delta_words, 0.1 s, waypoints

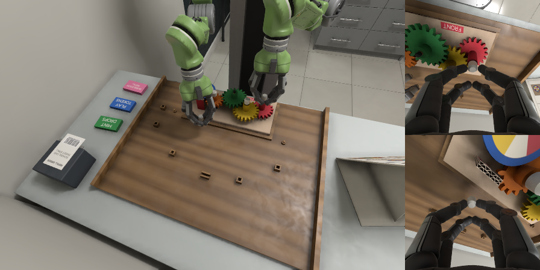R -49 518 399, 7 97 -25, 95 1 30, 13, tips 18 -15 146, 18 14 146, -18 5 146, -18 -6 146. L 150 476 435, -4 97 -24, 98 0 -18, 18, tips 19 17 146, 18 -17 146, -18 -9 147, -18 8 147. Base. Camera 596, -8 84 54, 100 9 0

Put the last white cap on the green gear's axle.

R right 73 up 53 away 47 cw 1 close 13t500509496i500487495m500487494r500512495 L right 12 up 26 near 15 tipnear 1 open 19t500509500i500491501m500484500r500517500 B500500500
